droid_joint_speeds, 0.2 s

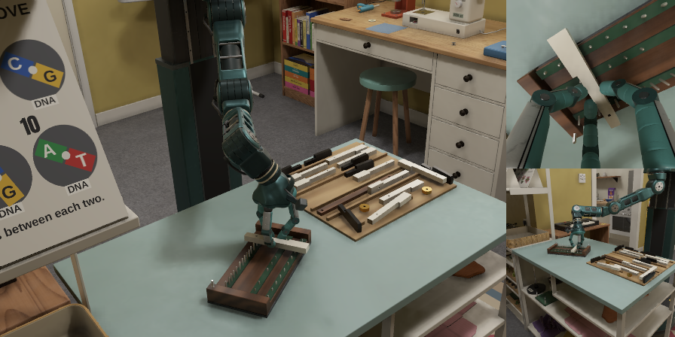R joints 34 61 34 38 -93 88, 602 -281 54, 3 -7 -100, -51 -86 4, 17, tips 0 -13 152, 19 11 152, -13 7 151. Torso joints 578. Base. Camera 1479 -984 836, -71 53 -47, 62 78 -6

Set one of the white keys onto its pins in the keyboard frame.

[0.00, 0.04, -0.13, 0.00, 0.07, -0.05, 0.99, 0.000, 0.000, 0.000, 0.000, 0.000, 0.000, 0.000, 0.000, 0.000, 0.000, 0.000, 0.000, 0.00]
